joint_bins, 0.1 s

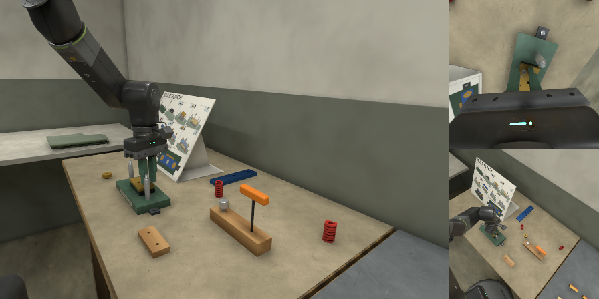R joints -54 42 88 0 49 110, 404 361 61, 0 -1 -100, -83 -56 0, 18. Torso joints 485. Base. Camera 330 -331 342, 38 88 -28, 92 -39 2

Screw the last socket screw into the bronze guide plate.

128 128 129 128 127 83 41 128 128 128 128
